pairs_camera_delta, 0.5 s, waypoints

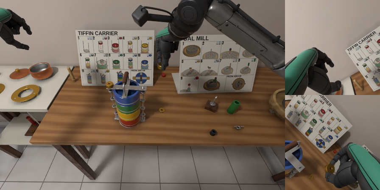R 64 -105 451, 0 70 72, -19 -70 69, 12, tips 15 28 124, 15 64 125, 6 45 63, -10 43 56, -22 42 51. L -383 -186 447, 0 21 98, 0 98 -21, 25, tips 15 -19 124, 15 -75 126, 6 -43 74, -10 -40 66, -22 -39 60. Base. Head 0 42. Camera 542, 0 -70 -72

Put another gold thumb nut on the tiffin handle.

R: position x=-62 y=+45 z=+6 rotation rx=-0.1 ry=-0.3 rz=-0.3 grip=-12 thumb thumb_x=+0 thumb_y=+9 thumb_z=-2 index index_x=+1 index_y=-8 index_z=-2 middle middle_x=+0 middle_y=+0 middle_z=+0 ring ring_x=+0 ring_y=-1 ring_z=+0 little little_x=+0 little_y=+0 little_z=+0 | L: position x=+0 y=+0 z=+0 grip=+1 thumb thumb_x=+0 thumb_y=+0 thumb_z=+0 index index_x=+0 index_y=+0 index_z=+0 middle middle_x=+0 middle_y=+0 middle_z=+0 ring ring_x=+0 ring_y=+0 ring_z=+0 little little_x=+1 little_y=+0 little_z=+0 | base forward=+0 left=+0 turn_left=+0.0
